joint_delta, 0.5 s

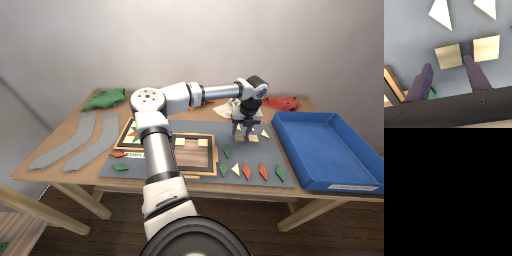R joints -28 100 92 99 80 87 110, 724 -192 57, 0 0 -100, -1 -100 0, 50. Torso joints 552. Base. Camera 251 4 546, 71 4 -71, 5 -100 0

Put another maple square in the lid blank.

R503495507503511492495500 B500500500
